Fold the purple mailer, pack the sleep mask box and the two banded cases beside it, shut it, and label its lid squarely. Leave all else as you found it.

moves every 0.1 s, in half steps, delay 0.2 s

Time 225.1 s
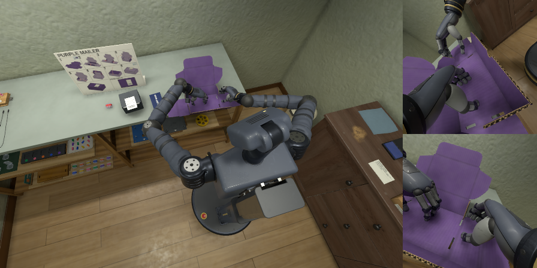C564 R542744442453586519481469593041t515519625i521575625m504575625r488575622l472578609e648699396 L502749431500600500403500476055t515486624i521413625m504417625r487414622l473412609e443703358

hold
R499504503
R506500504494500496500e502480504
R519494507480500490500
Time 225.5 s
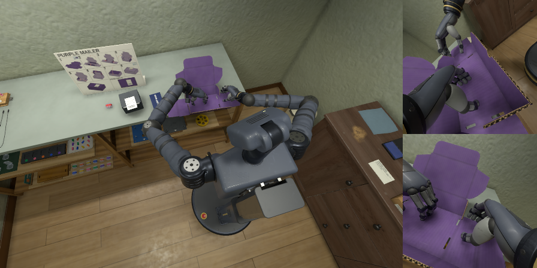C564 R543744442453586518481469593041t515519625i521575625m504575625r488575622l472578609e649699395 L502749431500600500403500476055t515486624i521413625m504417625r487414622l473412609e443703358

R527488509470502488500
R528488509467502487500
R532492498464500486500
R540498481464500486500
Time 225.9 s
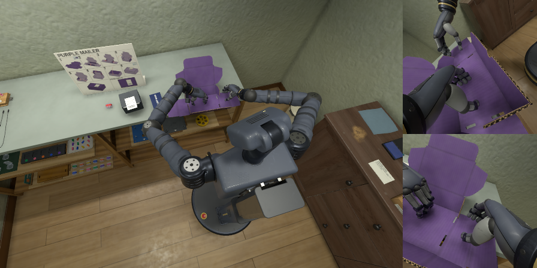C564 R547742443458590508480482596041t515519625i521575625m504575625r488575622l472578609e650692396 L502749431500600500403500476055t515486624i521413625m504417625r487414622l473412609e443703358

R542506462470500488500
R538512449472500489500
R528514433480498492500e526490481
R516516417e529496477
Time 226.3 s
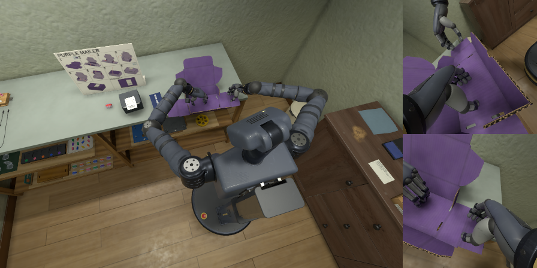C564 R556741437467593485480508598041t515519625i521575625m504575625r488575622l472578609e653685395 L502749431500600500403500476056t515486624i521413625m504417625r487414622l473412609e444703358

R492514426497500499500
R461508461
R443504492
R446504503
